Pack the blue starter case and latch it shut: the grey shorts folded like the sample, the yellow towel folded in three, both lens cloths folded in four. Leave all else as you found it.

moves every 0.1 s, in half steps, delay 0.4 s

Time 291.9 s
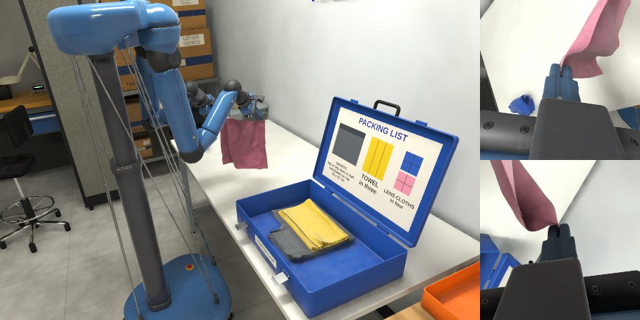C525 R516620621550574544518441579002e443623547 L468622639550575544481559421002e381623646

hold
hold
hold
hold
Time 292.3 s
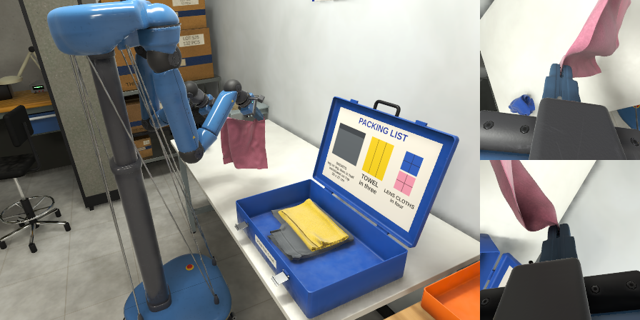C525 R516620621550574544518441579002e443623547 L468622639550575544481559421002e381623646

R500502500 L500502500
R501506498499500502500 L498506499499500502500
R503512499498500506500 L497512501498500506500
R503518499497500507500 L497518501495500507500
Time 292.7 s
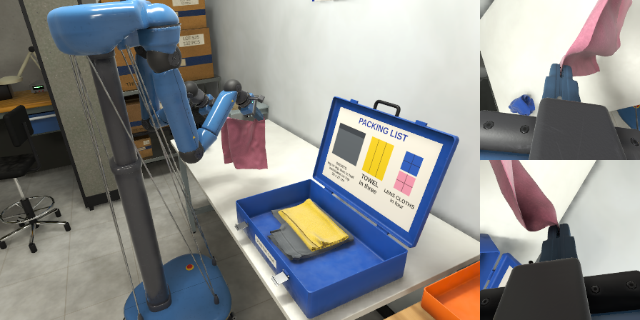C525 R516620621550574544518441579002e443623547 L468622639550575544481559421002e381623646

R503524497495500507500 L496524500495500507500
R505526498495500509500 L495528502495500507500
R505526498495500509500 L495526502495500509500
R503526497495500509500 L496526500495500509500
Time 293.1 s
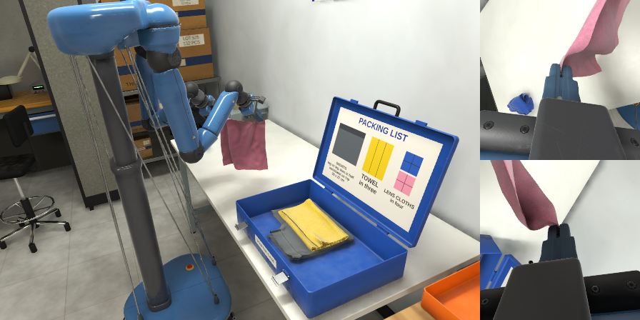C525 R517622621548577543520443580002e444623547 L468625639547577543480557420002e380622645

R503526497495500509500 L496526500495498509500
R503526497495500509500 L493526502495498509500
R503524497496500509500 L495524502495500509500
R503518497497500507500 L496520500495500507500
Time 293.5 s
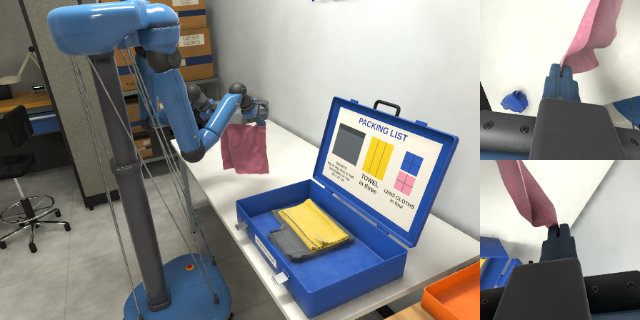C525 R518628620543581540522447582002e445623548 L467630639543581540477553418002e379622645

R503512499 L497514501499500504500
R502508501497500501500 L497508501499500502500
R500504500
hold
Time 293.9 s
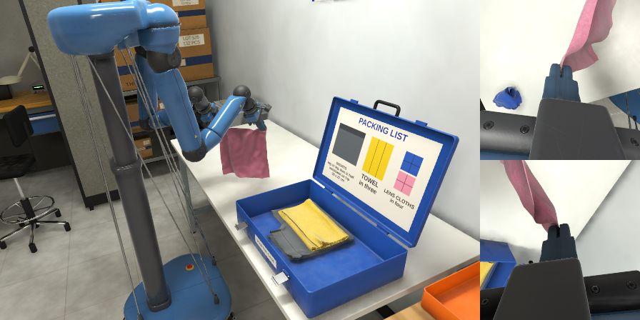C525 R519634620537585537526452584002e447622549 L466636640537585537474548416002e378622645

hold
L501500498
hold
hold
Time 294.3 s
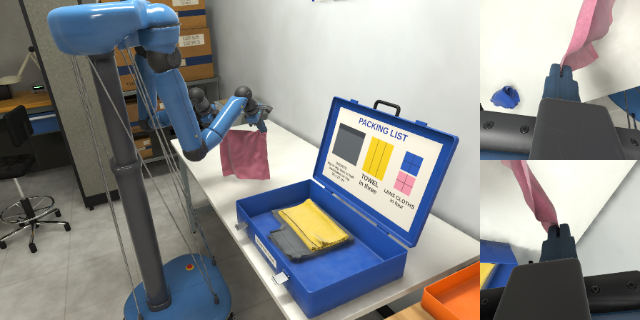C525 R519635620537586536526453584002e447622549 L466638640536586537474547416002e377622645

hold
hold
hold
hold
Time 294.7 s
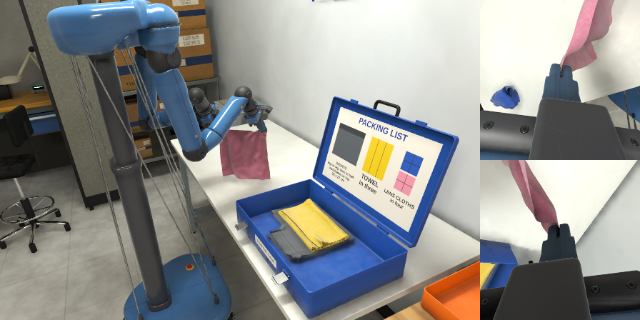C525 R519635620537586536526453584002e447622549 L466638640537585537474547416002e377622645

hold
hold
R501502503499500502500 L501502503499500502500
R502504505 L502504507
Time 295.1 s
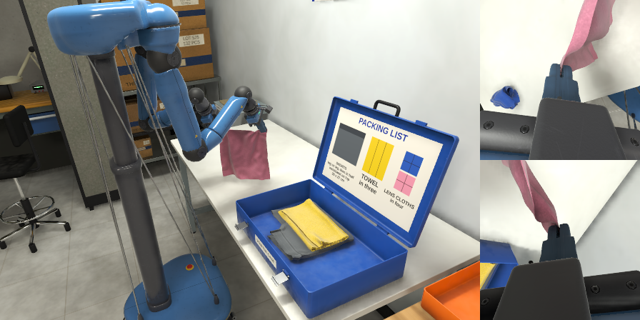C525 R519635620537586536526453584002e447622549 L466638640537585537474547416002e377622645

R505508508499500502500 L502508511499500502500
R506512513499500504500 L504514517499500504500
R507516520499500504500 L506516519497500503500
R509518523499500504500 L507518522497500503500
R509518523498500506500 L508518524498500506500
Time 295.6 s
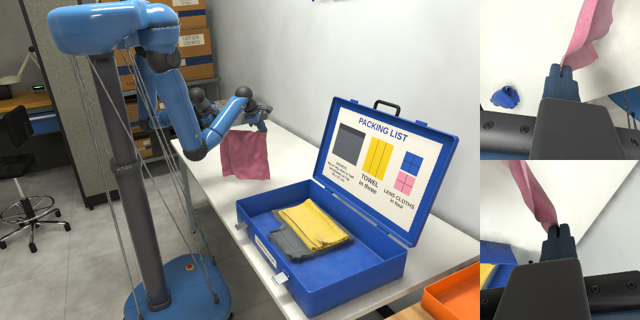C525 R519635620536586536526453584002e447622550 L466638640536586537474547416002e377622644

R509518523498500506500 L508516524498500506500
R510516523498500506500 L509516523499500504500
R510516523499500504500 L510516525499500504500
R510514523499500504500 L510516525499500504500
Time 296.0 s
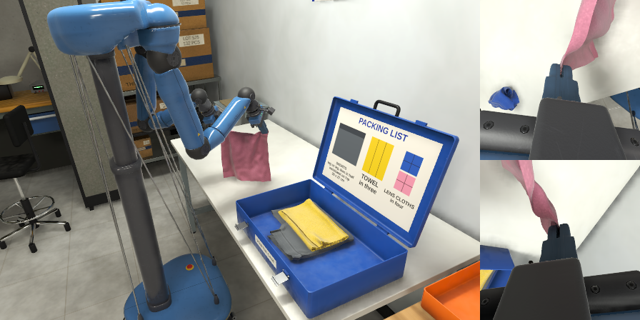C525 R521639625533588535528456585002e451621553 L467642645533588535472544415002e377622642

R509514523499500504500 L510514525499500504500
R508514524498500506500 L508514524499500504500
R510516525 L508514524499498504500
R510516525499500504500 L509516523498498506500
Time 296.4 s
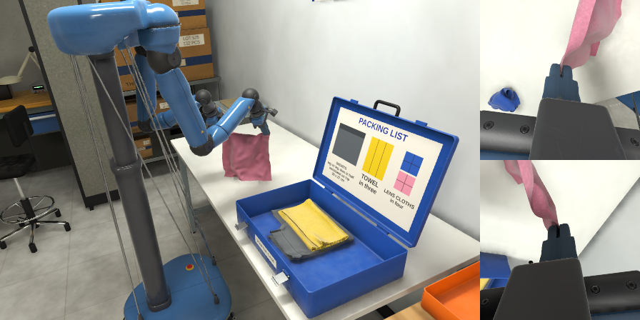C525 R523643629530589534529458586002e453620556 L469646650530589533471542414002e377622640

R509516523498498506500 L510518523498500506500
R509516523496498505500 L509518523497500503500
R509518521497500503500 L507518520497500503500
R507520520497502503500 L507520520496500505500
